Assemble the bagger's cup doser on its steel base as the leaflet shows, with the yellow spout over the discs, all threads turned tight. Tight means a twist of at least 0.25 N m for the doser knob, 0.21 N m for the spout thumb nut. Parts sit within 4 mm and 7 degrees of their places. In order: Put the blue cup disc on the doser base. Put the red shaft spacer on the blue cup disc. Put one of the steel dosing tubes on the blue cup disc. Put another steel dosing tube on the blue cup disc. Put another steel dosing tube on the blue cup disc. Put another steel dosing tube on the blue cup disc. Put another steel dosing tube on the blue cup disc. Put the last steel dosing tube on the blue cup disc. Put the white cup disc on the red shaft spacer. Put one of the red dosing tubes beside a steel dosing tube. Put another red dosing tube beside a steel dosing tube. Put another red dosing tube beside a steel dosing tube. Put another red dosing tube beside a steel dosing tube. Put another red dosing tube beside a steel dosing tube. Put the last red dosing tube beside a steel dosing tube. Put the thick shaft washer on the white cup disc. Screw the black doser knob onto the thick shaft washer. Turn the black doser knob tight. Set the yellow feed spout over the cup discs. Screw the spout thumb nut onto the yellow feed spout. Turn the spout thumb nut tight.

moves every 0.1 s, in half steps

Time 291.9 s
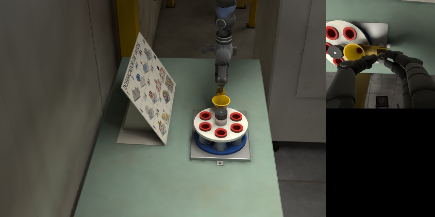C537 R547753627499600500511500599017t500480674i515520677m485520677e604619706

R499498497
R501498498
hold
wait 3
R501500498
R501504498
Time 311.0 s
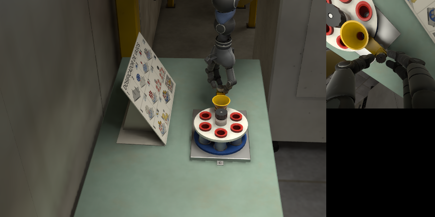C537 R548758628500600501437499578031t500473677i515526678m485526678e601615703

R501496498500472500500
hold
hold
R504498497t500502500i500499500m500498500e504512506
R502498496500502500500t500506500i500496500m500495500e507522512
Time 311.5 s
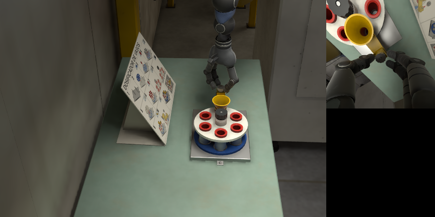C537 R548758628500600501428499570030t500473677i515526678m485526678e601615703

R502498496e507524512
R501498498500502500500t500501500i500496500m500495500e507526512
R501496498502504501500i500496500m500496500
R501498498502510501500t500507498i500498499m500497499
R502498496500540500500t500514496i500494498m500494498
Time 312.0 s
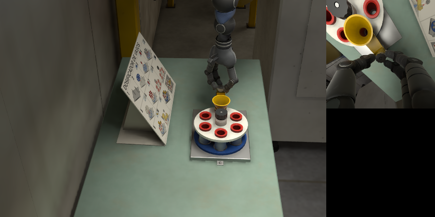C537 R548758628500600501431499573022t500475677i515521678m485519678e602619705

R501498498500574500500t500519493i500490496m500490496
R500496500500592500500e510516511
R500496500500596500500t500516494i500490497
R500496500502596501500i500491497
R502496501502596501500t500515494m500492497e506514507
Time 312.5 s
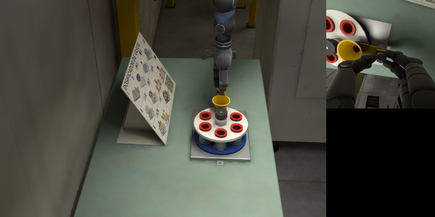C537 R548758628500600500505500600019t500478677i515519677m485518677e603623707

R502496501500596500500t500515495i500492498
R502496501500594500500t500514495m500493498
R504496502502594501500e506518507
R504496502502596501500i500493498
R504498502500596500500t500513495i500494498m500494498e506512505
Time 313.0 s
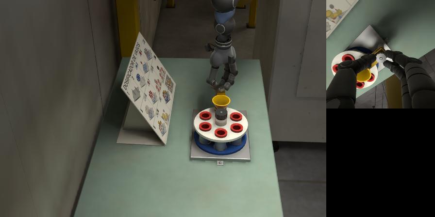C537 R547758627499600500581500558019t500477677i515519678m485518677e604627708

R504498502500594500500t500512496
R504496502500594500500i500495498m500495498
R504496500500596500500e507518508
R504498500501594498500t500511496e498498499
R504498500501592498500
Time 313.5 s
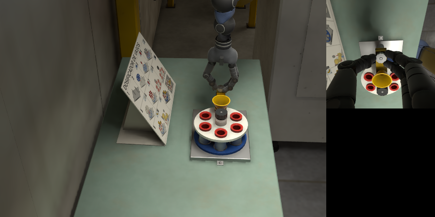C537 R547758628499600500596501474019t500477677i515519677m485518677e605629709

R505496498500592500500e504506502
R507496499500594500500t500512496
R505498498500594500500i500494498m500494498
R505498498500594500500e503514504
R505496498501596498500
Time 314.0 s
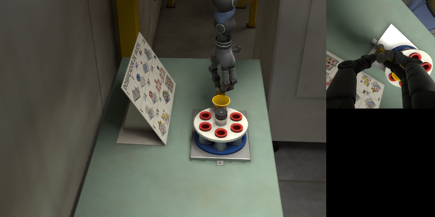C537 R547758628499600500541501409019t500478677i515520677m485519678e606632710

R504498497501596498500
R504498497500594500500e505514504
R504496497500594500500
R504496497500596500500
R504498497500596500500e506512505
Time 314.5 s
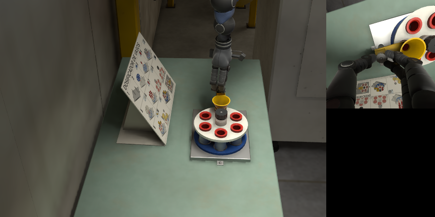C537 R547758628500600501454500411019t500478677i515520678m485519678e606635710

R502498496500594500500
R502496496500594500500
R502496496500594500500e506514505
R501498498500594500500
R501498498500594500500e506510505
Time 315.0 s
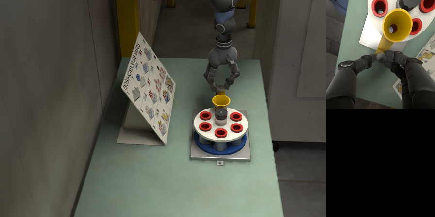C537 R548758628500600500402500481019t500478677i515520677m485519678e607638711

R501496498501592503500
R499498497502566501500
R500498500500528500500
hold
R500496500
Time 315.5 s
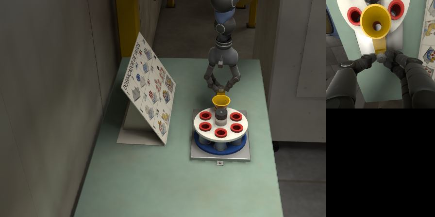C537 R548758628500600500404499528019t500478677i515520677m485519678e607640711

R501498498500500500500
hold
hold
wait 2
Rt500505498i500497499m500497499e502496501
R500496500502496501500t500499500i500499500m500499500e500486500
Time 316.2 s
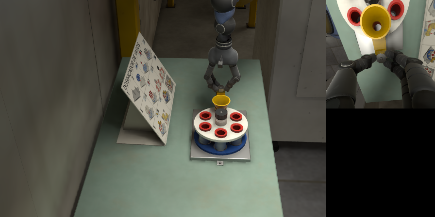C537 R548758628500600500404500529019t500478677i515520677m485519678e607639711

Rt500499500i500502500m500502500e497482496
R501498498500490500500t500498500i500503500m500503500e497478496
R501498498500458500500t500497500i500504500m500505500e500482500
R501496498500424500500t500496499i500505500m500505500
R504498497500408500500i500503500m500505500
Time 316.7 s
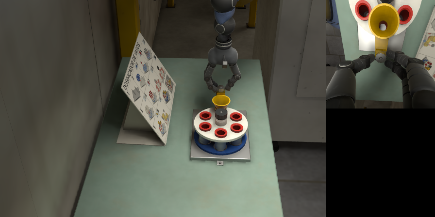C537 R548758628500600500400500498028t500473677i515524678m485523678e606634710

R502496496500404500500e502492501
R501496498500406500500t500501500
R501496498500406500500t500501500e499486497
R504498497500406500500
R502498496502406501500
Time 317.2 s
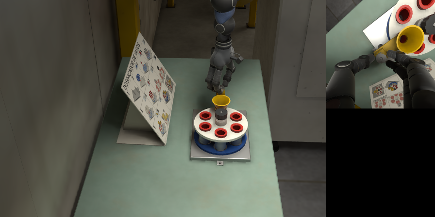C537 R548758628500600500440500420031t500472676i515526678m485526678e606631710

R502498496502406501500e495488496
R502496496500408500500
R501496498500410500500e506504505
R503498499500408500500
R504498497500408500500
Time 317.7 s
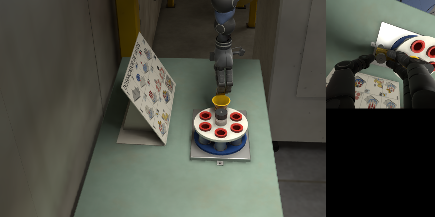C537 R548758628499600500523500403031t500472676i515526678m485526678e605630709

R502496496500406500500e497490496
R502496496502406501500
R499496497502406501500
R501498498500406500500e499490497
R503496499500406500500
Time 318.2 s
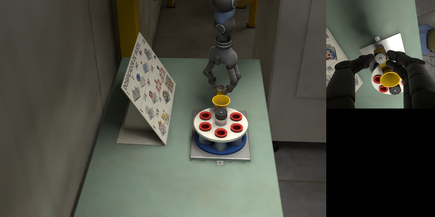C537 R547758628500600500591501458031t500472676i515526678m485526678e604626708

R504496497500408500500e501488498
R502498496500406500500
R501496498500406500500e499488497
R501496498500406500500
R502498496500406500500e497488496
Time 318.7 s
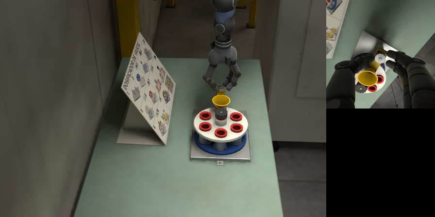C537 R547758628500600500590500544031t500472676i515526678m485526678e603622706

R502498496500406500500
R502496496499406502500e500484496
R503498499499406502500
R504496497500408500500
R502496496502408501500
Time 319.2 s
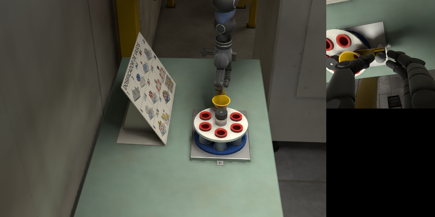C537 R548758628500600500522500598031t500472676i515526678m485526678e602618705

R501498498502406501500e496484494
R501498498500406500500
R502496496500406500500
R504496497500408500500e498484495
R502496496500434500500
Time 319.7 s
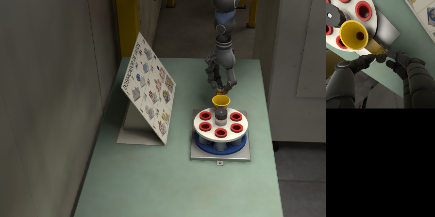C537 R548758628499600500438499578031t500472676i515526678m485526678e601613702

R501498498500472500500
R501498498
hold
Rt500501500i500499500m500499500
Rt500505500i500496500m500496500
R502496496e505520509
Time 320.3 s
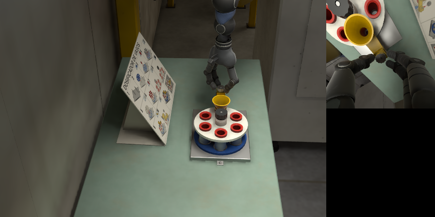C537 R547758628499600500429499570029t500474676i515525678m485525678e600613702

R501494498500502500500t500505500i500496500m500496500e510530516
Rt500499500i500496500m500496500e509528513
R503498499500502500500t500502499i500501500m500501500
R501498498502504501500t500509497i500496499m500496499
R501498498502530501500t500516494i500492497m500492497
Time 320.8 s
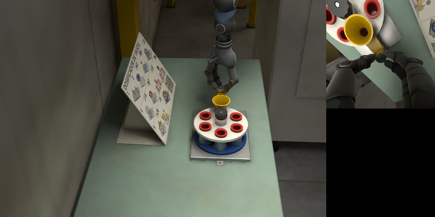C537 R547758628499600500430499572023t500475677i515521677m485521677e601616704

R502496496500566500500t500519493i500488496m500488496
R501496498500588500500t500521492i500488496m500489496
R500496500500594500500t500521492i500486495m500488496
R500496500500596500500t500521491e508518511
R500496500500596500500t500520492i500487495m500490496
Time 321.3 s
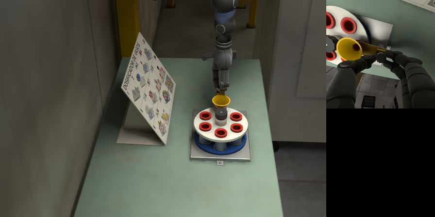C537 R548758628500600500499500600018t500478676i515519677m485518676e603621706

R500496500500596500500t500518493i500489496m500491497
R502496501500596500500e509514509
R502496501502596501500t500517493m500492497
R502496501502596501500i500490496
R502496501500596500500e507518508
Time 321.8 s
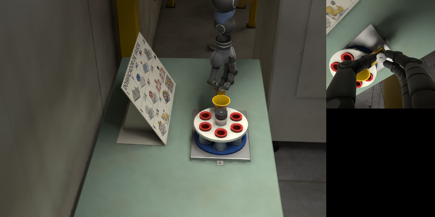C537 R547758627499600501578500563018t500478676i515519677m485518677e604626707

R504496502500596500500t500517493
R504496502500596500500
R504496502500594500500e505514504
R504496502500594500500
R504496500500596500500
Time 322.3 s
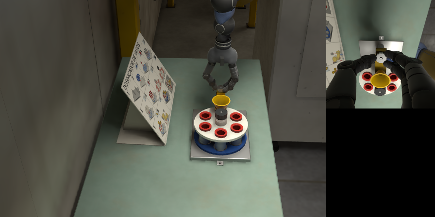C537 R547758628499600500598501479018t500478676i515519677m485518677e605629709

R504496500501596498500e500504500
R504496500501592498500e500492500
R505496498500592500500
R505496498500594500500e506512505
R505496498500594500500
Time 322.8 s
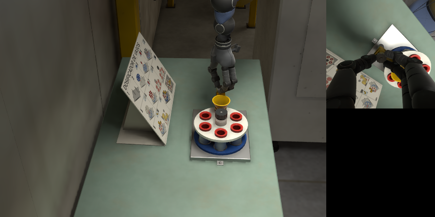C537 R547758628499600500546500411018t500478676i515519677m485518677e606630709

R505496498500594500500
R505496498501594498500e503514504
R504496497501594498500t500517493i500488496m500490496
R504496495500596500500e502512501
R504496497500596500500
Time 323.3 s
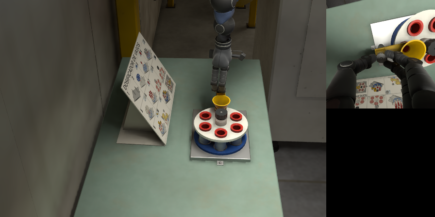C537 R547758628499600500459500409018t500478676i515519677m485518677e606634710

R504496497500594500500t500518493
R502496496500594500500e505510504
R502496496500594500500
R500496496500594500500t500517493
R499496497500594500500e506512505
